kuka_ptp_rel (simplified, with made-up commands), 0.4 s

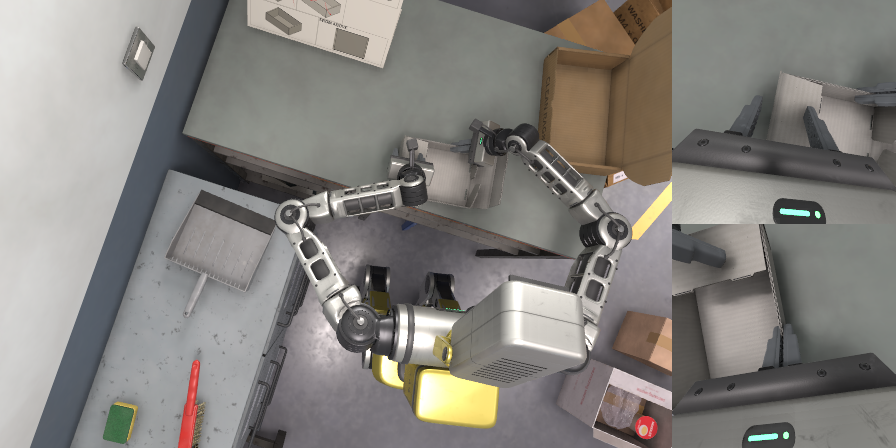R joints 81 25 -87 74 -77 61 -43, 540 -14 51, 6 53 -84, 100 -8 2, 2. L joints 67 39 -71 118 -139 89 67, 493 123 82, 59 -2 -80, -7 -100 -3, 58. Torso joints 395. Base. Camera 197 297 1256, 7 0 -100, 11 -99 1

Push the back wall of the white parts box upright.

R: PTP_REL {A1 -0.01, A2 -0.09, A3 0.00, A4 -0.15, A5 0.03, A6 0.04, A7 -0.06}
R: GRIP(0.0)
L: PTP_REL {A1 -0.51, A2 -3.51, A3 -5.11, A4 -2.63, A5 -5.69, A6 3.18, A7 -0.58}
L: GRIP(44.3)
